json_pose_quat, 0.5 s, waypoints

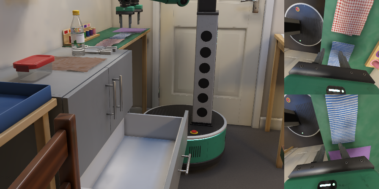R 384 -199 882, 0 0 -100, 100 0 0, 47. L 392 4 881, 0 1 -100, 100 0 0, 47. Base. Camera -172 2040 1127, 21 -92 -32, -98 -22 0
{"right": {"position": [0.384, -0.199, 0.882], "rotation": [0.000, 0.706, 0.708, -0.001], "gripper": 0.047}, "left": {"position": [0.392, 0.004, 0.881], "rotation": [0.003, -0.707, -0.707, 0.000], "gripper": 0.047}, "base": [0.000, 0.000, 0.000]}

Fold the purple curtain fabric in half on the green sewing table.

{"right": {"position": [0.384, -0.199, 0.884], "rotation": [0.002, 0.702, 0.712, -0.003], "gripper": 0.050}, "left": {"position": [0.392, 0.004, 0.883], "rotation": [0.004, -0.706, -0.709, 0.002], "gripper": 0.050}}
